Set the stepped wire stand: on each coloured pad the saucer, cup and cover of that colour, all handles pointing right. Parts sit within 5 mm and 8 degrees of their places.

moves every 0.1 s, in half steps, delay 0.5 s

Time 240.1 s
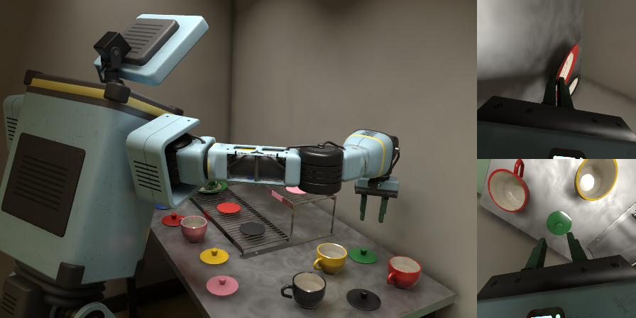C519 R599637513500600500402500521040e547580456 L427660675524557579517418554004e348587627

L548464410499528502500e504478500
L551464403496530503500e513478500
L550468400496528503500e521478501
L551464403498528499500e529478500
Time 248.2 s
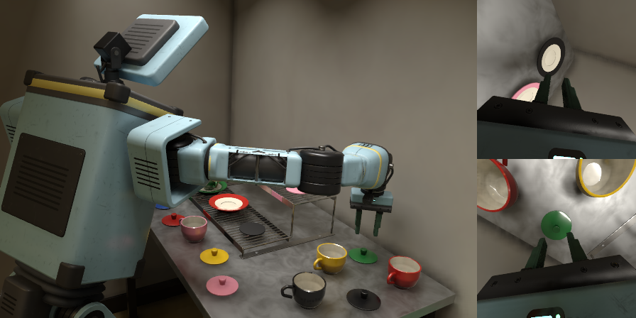C519 R598651515500600500402500521040e548582459 L453639690542562566533421553023e364574627

R500534500500500500460
R500522500
R502512501
hold
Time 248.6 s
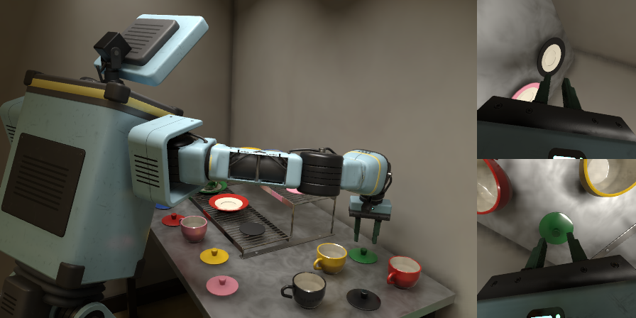C519 R598659515500600500402500521040e548584461 L453639690542562566533422553023e364574627

hold
hold
hold
hold
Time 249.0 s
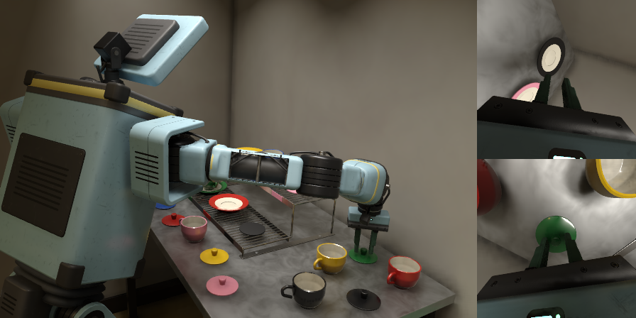C519 R598665515500600500402500521018e548586462 L453639690542562566533422553023e364574627

R500494500
R497484501
R492466507
R485450513
R474432521
R466418528
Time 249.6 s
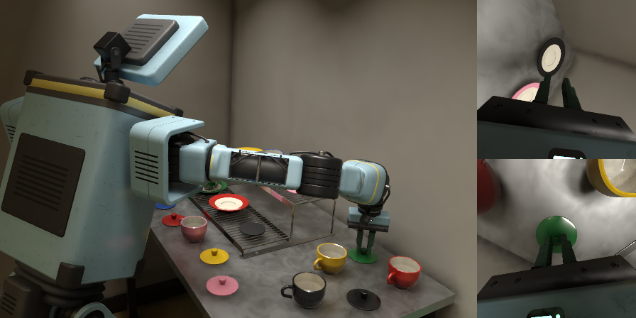C519 R598665515500600500402500521018e548586462 L453640690542562566533422553023e364574627

R458412535e497474492
R453412542500500500500e501472503
R450412545
R448418544
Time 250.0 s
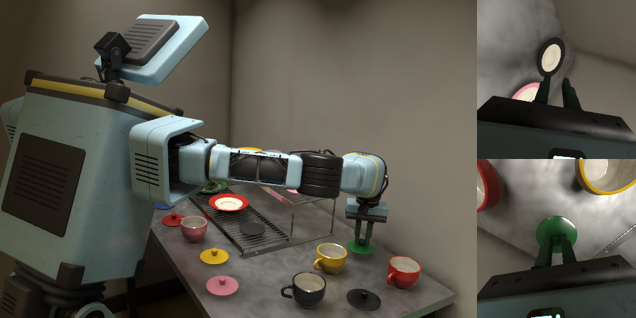C519 R595655518500600500402500521018e548583459 L453639690542562566533421553023e364574627

R443426550
R435440555
R430454562
R426464566e505476540
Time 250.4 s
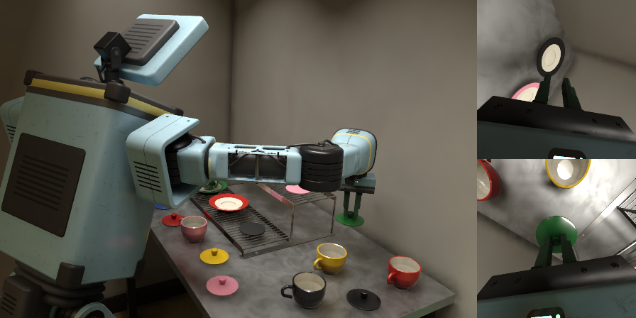C519 R585636526500600500402500521018e548578459 L453640690542562566533422553023e364574627

R420470568e503474548
R420472570e501476554
R418474569e500480560
R420472570e496478563
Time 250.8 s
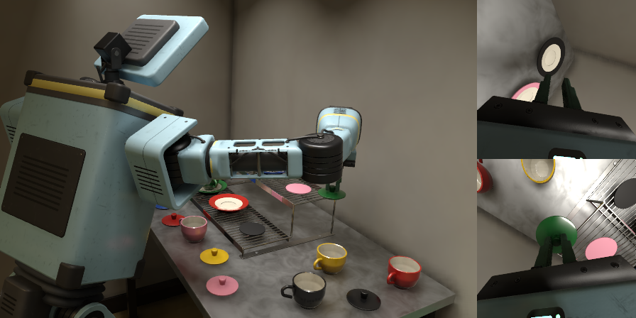C519 R571622538500600500402500521018e548574465 L453639690542562566533421553023e364574627

R417472571e492472567
R418472569
R418474569
R420476570
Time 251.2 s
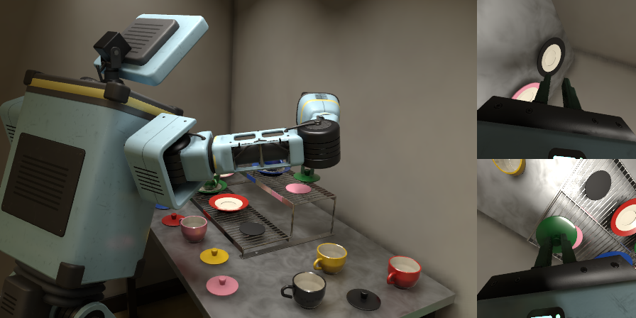C519 R553615553500600500402500521018e549569477 L453639690542562566533422553023e365574627

R420482570e473474578
R417488571503500499500
R420500570
R420514568
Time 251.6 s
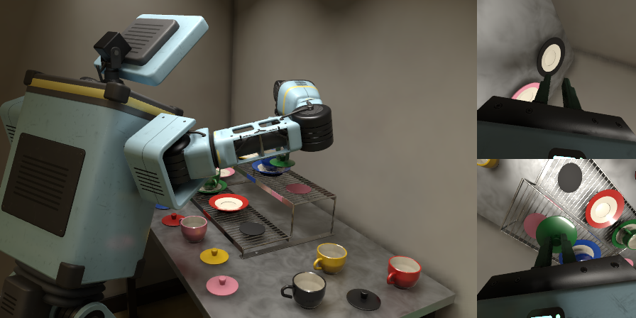C519 R534609568500600499402500521018e546563493 L453639690542562566533421553023e364574627

R423528567
R421538566e456506577
R421542566e453512575
R425544564e449516573 Le503496499
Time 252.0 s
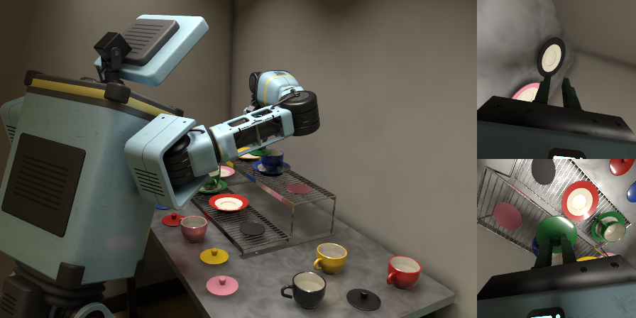C519 R516607583500600500402500521018e539559510 L453639690542562566533421553023e364574627

R425548564e442520574
R425542564
R434544555
R446532547
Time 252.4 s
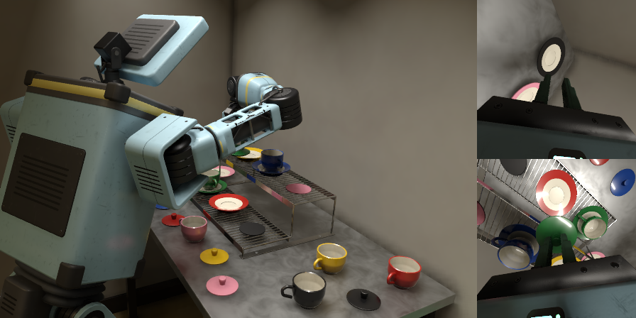C519 R499615598500600500402500521018e530561527 L454639690542562566533421553023e364574627

R462524533
R477514520
R489506508
hold
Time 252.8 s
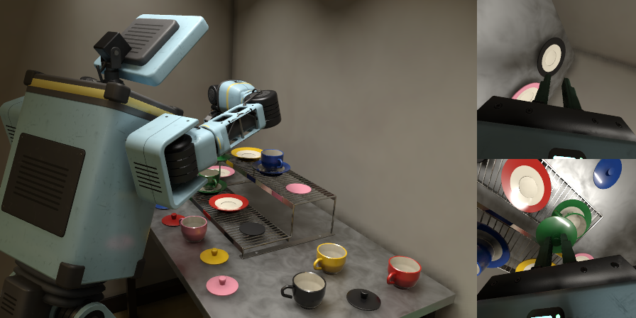C519 R483624611500600500402500521018e517566542 L453640690542562566533422553023e365573627

hold
hold
R500506500
R499514497
